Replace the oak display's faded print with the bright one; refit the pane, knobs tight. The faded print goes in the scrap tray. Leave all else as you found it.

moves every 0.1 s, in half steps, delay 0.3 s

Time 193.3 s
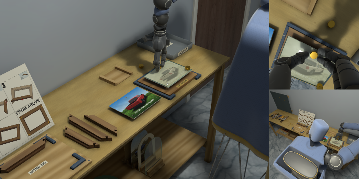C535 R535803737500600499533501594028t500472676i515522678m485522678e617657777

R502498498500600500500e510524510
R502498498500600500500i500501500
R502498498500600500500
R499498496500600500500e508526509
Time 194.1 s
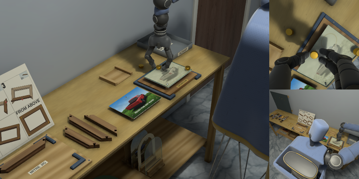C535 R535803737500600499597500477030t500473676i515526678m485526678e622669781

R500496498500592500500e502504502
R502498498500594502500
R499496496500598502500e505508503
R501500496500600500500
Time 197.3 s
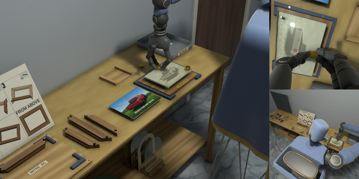C535 R535803737500600500412500547018t500475677i515515678m485515679e624679784

R501496496502422500500t500515494i500490495e495488497
R500496498502404500500i500489496m500489496
R500496498500400500500e499480496
R500496498500400500500t500514495
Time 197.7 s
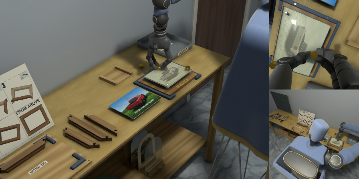C535 R535803737500600500406500535014t500477676i515514678m485514678e624679784

R500496498500400500500
R500496498500400500500e497484496
R500496498500404500500
R500494498502406500500e500500500
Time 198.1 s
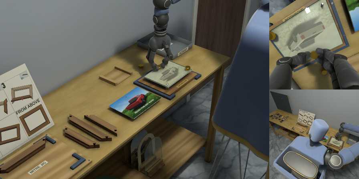C535 R535803737500600500410500457014t500478676i515514678m485514678e623675783

R500496498502406500500
R500496498500402500500
R500496498500400500500e497484494
R500496498500400500500
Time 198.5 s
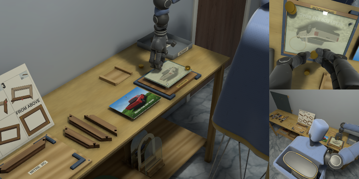C535 R535803737499600500458500409014t500478676i515514678m485514678e623672783

R500496498502400500500
R500496498502400500500e493480493
R500496498502400500500
R500496498500400500500
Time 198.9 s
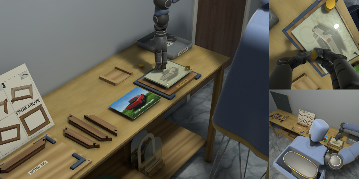C535 R535803737499600499529500404014t500478676i515514678m485514678e622670782

R500496498500400500500e495480493
R500496498500400500500
R500496498502400500500
R500496498502400500500e490478490
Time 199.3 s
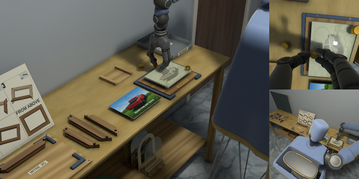C535 R535803737500600499585500448014t500478676i515514678m485514678e621666780

R500496498500400500500
R500496498500400500500
R500494498500398500500e490480490
R500496498500398500500
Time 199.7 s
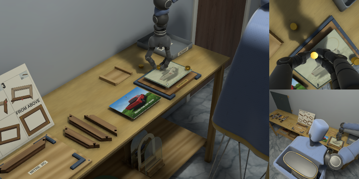C535 R535803737500600500598500517014t500478676i515514678m485514678e619661778

R500496498500400500500e490476488
R500494498500400500500
R500496498500400500500
R500496498500400500500e487478486
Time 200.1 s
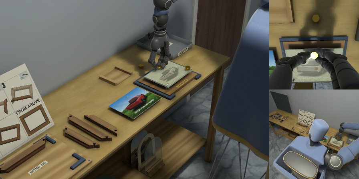C535 R535803737501600499561500579013t500478676i515514678m485514678e616656776

R500494498500404500500
R500494498500436500500
hold
R500496498500496500500
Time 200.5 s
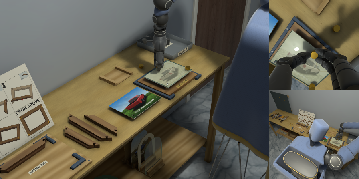C535 R535803737501600500494500600014t500478676i515514678m485514678e614650773

hold
Rt500511496i500491497m500492497
Rt500504499i500497499m500497499
R500496498500504500500t500499500i500501500m500501500e508518511
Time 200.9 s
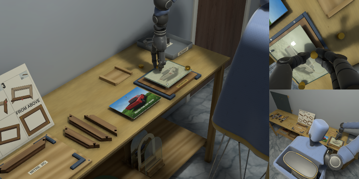C535 R535803737501600500474501597014t500478676i515514678m485514678e613648772

R500496498500508500500t500498500i500502500m500502500e513526516
R500496498500514502500t500497500i500503500m500503500e516536520
R499498496500542500500t500497500i500504500m500504500e524562532
R499498496500576500500t500495500i500510500m500510500
R502500498500596500500t500497500m500509500
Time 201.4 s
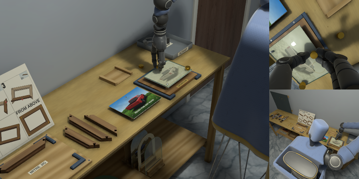C535 R535803737501600499477501597017t500475677i515515678m485516678e614651773

R502496498502600500500t500501500i500506500
R501498496502600500500m500502500
R499498496500600500500e508530511
R500498498500600500500
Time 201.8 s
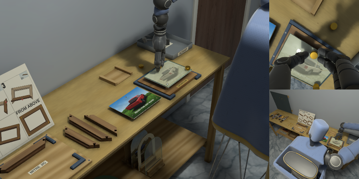C535 R535803737500600499523501597030t500471677i515523678m485524678e618660778

R502498498500600500500e510526510
R502498498500600500500
R502496498500600502500e512520508
R499498496500600500500
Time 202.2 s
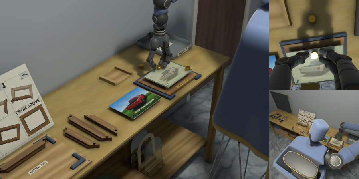C535 R535803737500600499582500557030t500473677i515525678m485526678e620666780

R499498496502600500500
R500498498502600500500e505524507
R500496498500600500500e505510503
R502498498500596500500e502502502
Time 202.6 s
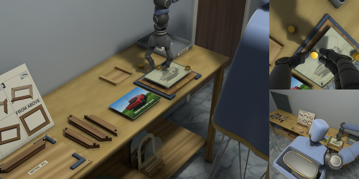C535 R535803737500600499600500497030t500473677i515525678m485526678e622670782

R501498496500594500500
R501498496500594500500e505518505
R500498498500596500500
R500496498500598500500e505518505
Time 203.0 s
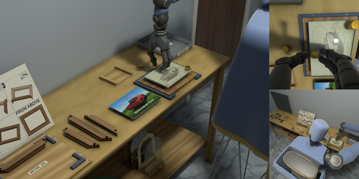C535 R535803737500600499572500431030t500473677i515525678m485526678e623672782

R502498498500600500500
R499496496500600500500
R499498496502600500500e501522504
R500496498502600500500
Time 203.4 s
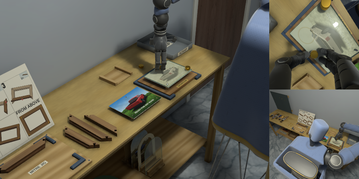C535 R535803737500600500503500400030t500473677i515525678m485526678e624676783

R502498498500600500500e505518503
R502498498500600502500
R500496498500600502500e505518503
R500498498500600500500
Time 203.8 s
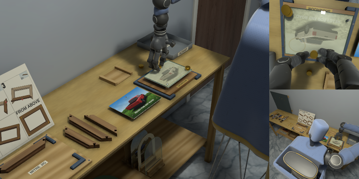C535 R535803737500600500436500423030t500473677i515525678m485526678e624680784

R499498496500600500500e503518504
R501498496500600500500
R502496498500598500500e502516502
R500498498500568500500
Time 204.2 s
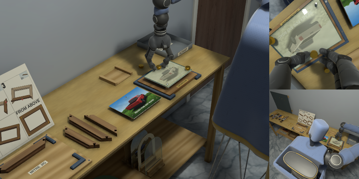C535 R535802737500600500401500486030t500473677i515525678m485526678e625683785

R500498498500528500500
hold
hold
Rt500503500i500497500m500497500e502492500
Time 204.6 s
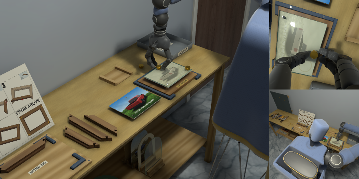C535 R535803737500600500412500548030t500473677i515525678m485526678e625685785

Rt500505500i500495500m500494500e500484498
R499496496500498500500t500505500i500495500e497480496
Rt500506500i500495500m500494500e500480498
R500496498500496500500t500500499i500495500m500494500
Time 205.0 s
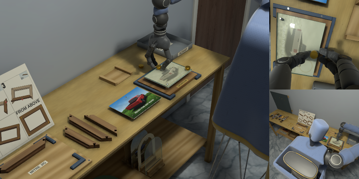C535 R535803737500600500413500550029t500474677i515525678m485525678e625685785

Ri500495500m500494500
R500498498t500499499i500495500m500494500
R500498498502498500500i500495500m500499500
Ri500495500m500500499
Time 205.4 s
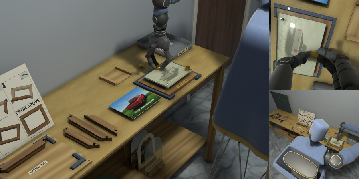C535 R535803737500600500413501549019t500477677i515519678m485518678e624681784

R501498496500498500500t500505499i500497499m500495498
R502498498500496500500t500510497i500494497m500491497
R502496498500490500500t500511496i500494496m500490496
R502496498500458500500i500493497m500490497
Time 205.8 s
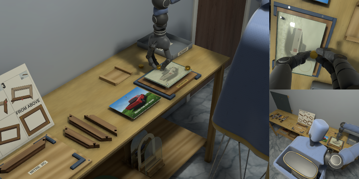C535 R535803737501600500412500547017t500475677i515515679m485516679e624681784

R502496498500422500500e500490498
R500496498500404500500t500510497
R500496498500400500500t500511496i500491497m500489496e497484496
R500496498500400500500t500513495i500490496m500488495
